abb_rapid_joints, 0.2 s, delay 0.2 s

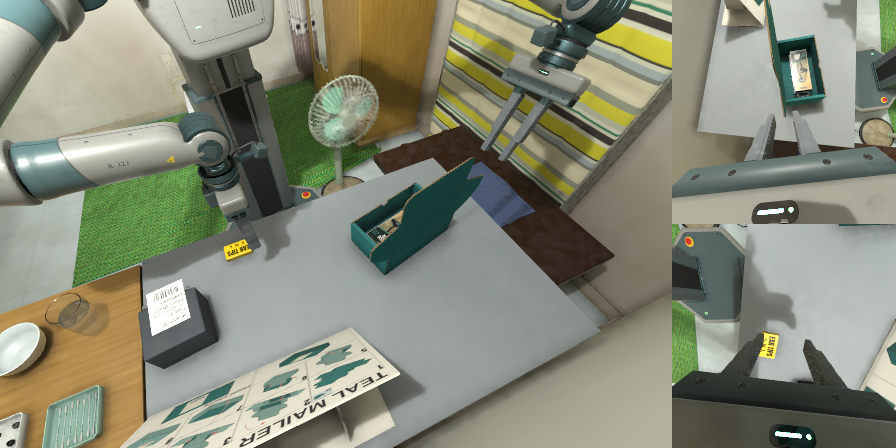R joints 74 45 -102 126 66 -79 5, 446 -194 102, 1 0 -100, 99 -17 1, 74. L joints 76 49 -77 76 104 -79 -65, 691 306 233, 0 -44 -90, -100 -1 0, 32. Torso joints 783. Base. Camera 917 -241 661, -51 31 -80, 58 81 -6
T_ROB_R: MoveAbsJ [73.8,44.6,-101.8,126.3,65.9,-78.7,5.0], vmax, fine, tool0;
T_ROB_R: g_MoveTo 73.8;
T_ROB_L: MoveAbsJ [76.2,48.7,-77.0,76.4,103.8,-78.5,-65.3], vmax, fine, tool0;
T_ROB_L: g_MoveTo 31.8;
Set_torso [783.4];
Set_base [0.0,0.0,0.0];

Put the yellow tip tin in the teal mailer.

T_ROB_R: MoveAbsJ [71.5,51.8,-102.9,132.5,62.3,-78.1,7.1], vmax, fine, tool0;
T_ROB_L: MoveAbsJ [76.2,48.5,-77.0,76.1,103.8,-78.6,-65.5], vmax, fine, tool0;
